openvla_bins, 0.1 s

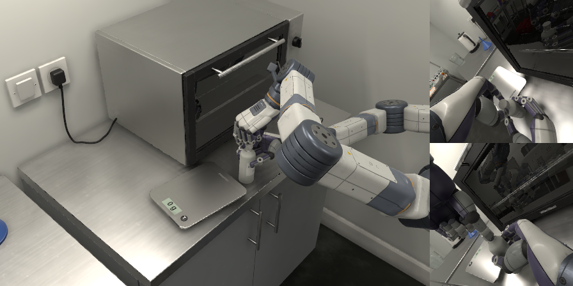R 89 41 1289, -74 55 -38, -66 -52 54, 33, tips 15 22 124, 19 70 125, 4 70 125, -13 68 121, -28 66 109. L 90 1 1257, -1 78 63, 96 -17 22, 7, tips 15 -31 123, 15 -62 124, 6 -45 63, -10 -43 56, -22 -42 51. Camera 909, 0 -78 -62

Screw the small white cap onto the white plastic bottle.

128 128 128 128 128 128 49 128 128 128 128 128 128 128 128 128 128 128 128 128 128 128 129 128 127 128 128 128 0 128 128 128 128 128 128 128 128 128 128 128 128 128 128 128
